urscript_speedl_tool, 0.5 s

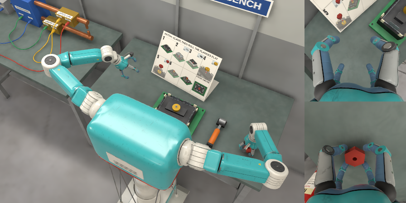R 476 1497 704, 0 100 0, -3 0 100, 55, tips 0 -33 123, 33 0 123, 0 35 123, -34 0 123. L -179 1304 1144, 52 83 21, 74 -31 -60, 94, tips 0 53 124, 54 0 123, 0 -54 123, -54 0 123. Base. Camera 1522, -3 82 57, 100 4 0

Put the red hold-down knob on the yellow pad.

speedl(in_tool([0.000, 0.001, 0.000, 0.00, 0.00, 0.00]), a=5) # right
rq_move(195) # right
set_thumb([0.000, 0.025, -0.005]) # right
set_index([-0.029, 0.000, -0.008]) # right
set_middle([0.000, -0.036, -0.009]) # right
set_ring([0.033, 0.000, -0.009]) # right
speedl(in_tool([0.000, 0.000, 0.000, 0.00, 0.00, 0.00]), a=5) # left
rq_move(65) # left
set_thumb([0.000, 0.000, 0.000]) # left
set_index([0.000, 0.000, 0.000]) # left
set_middle([0.000, 0.000, 0.000]) # left
set_ring([0.000, 0.000, 0.000]) # left
set_base([0.000, 0.000, 0.000])
